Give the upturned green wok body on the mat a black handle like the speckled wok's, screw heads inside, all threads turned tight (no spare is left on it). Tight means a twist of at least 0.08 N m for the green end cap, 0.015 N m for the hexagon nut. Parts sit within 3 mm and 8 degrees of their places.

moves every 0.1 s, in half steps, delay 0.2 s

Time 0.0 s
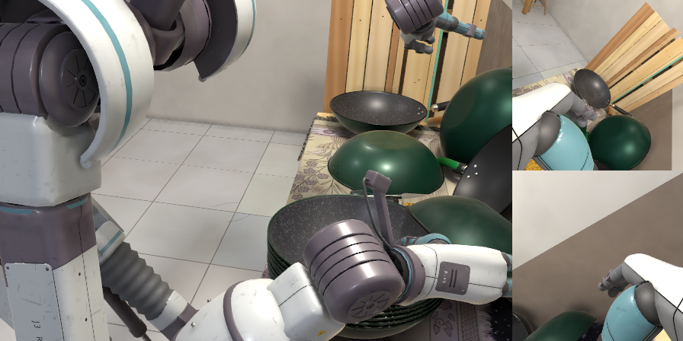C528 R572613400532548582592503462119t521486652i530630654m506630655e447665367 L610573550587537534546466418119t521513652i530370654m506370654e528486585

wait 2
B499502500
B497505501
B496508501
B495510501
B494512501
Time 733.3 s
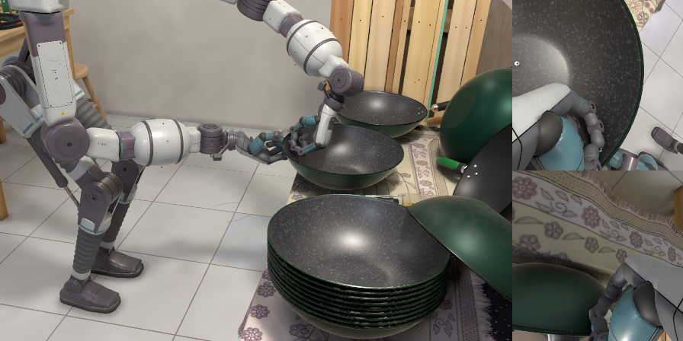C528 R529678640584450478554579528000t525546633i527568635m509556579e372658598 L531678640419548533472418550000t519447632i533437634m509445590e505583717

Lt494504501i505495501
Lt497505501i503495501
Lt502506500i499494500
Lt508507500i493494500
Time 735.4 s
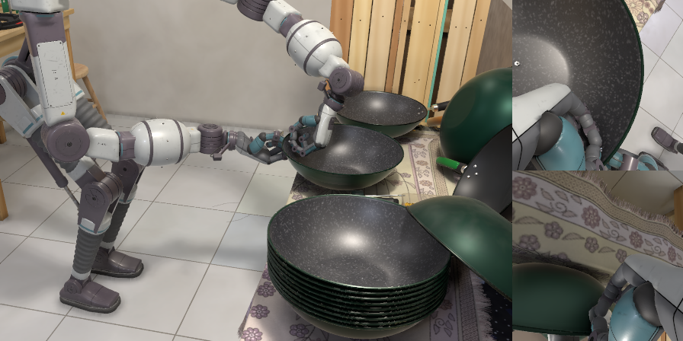C528 R529678640584450478554579528000t525546633i527568635m509556579e372658598 L531678640419548533472418550000t522451632i530434635m509445590e505583717

Li501496500
Lt502503500i498497500
Lt504502500i496498500
Lt504501500i496500500
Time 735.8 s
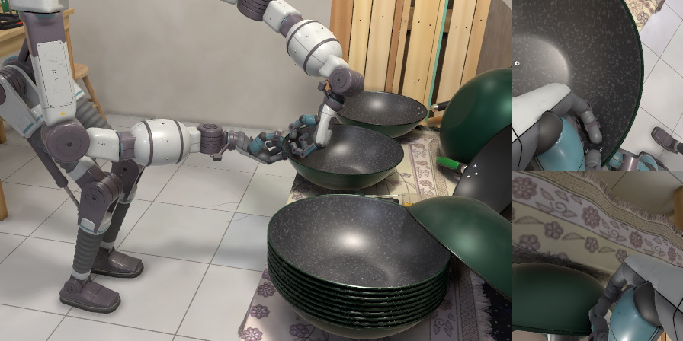C528 R529678640584450478554579528000t525546633i527568635m509556579e372658598 L531678640419548533472418550001t521458633i531427635m509445590e505583717

Lt503498500i498502500
Lt502494499i500506499
Lt501492499i501508499
Lt500493499
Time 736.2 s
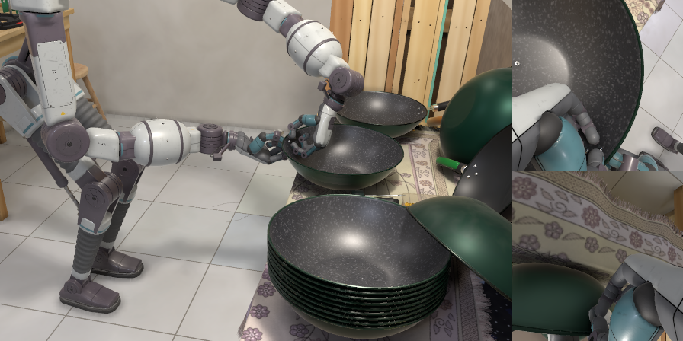C528 R529678640584450478554579528000t525546633i527568635m509556579e372658598 L531678640419548533472418550000t525457632i527429635m509445590e505583717

hold
Li500502499
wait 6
Li500501499
Lt500503500i500498500
Lt499507501i500494501
Lt499508501i500493501
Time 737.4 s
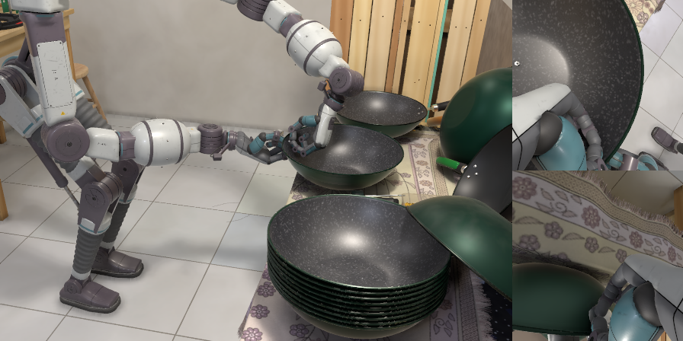C528 R529678640584450478554579528000t525546633i527568635m509556579e372658598 L531678640419548533472418550000t525452632i528433635m509445590e505583717

hold
hold
hold
hold
